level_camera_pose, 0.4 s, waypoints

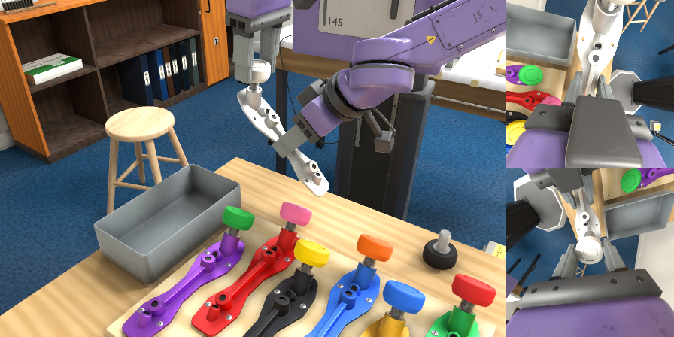R -3 246 677, -9 99 6, -65 -1 -76, 47. L 50 359 638, -54 74 40, 59 0 80, 30. Camera 493, -2 54 84, 100 3 0
R499562419491599506435499424047 L512590409446574540559500580030

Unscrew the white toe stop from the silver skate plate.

R499561419492599507421497439060 L513590409447575539559500580000
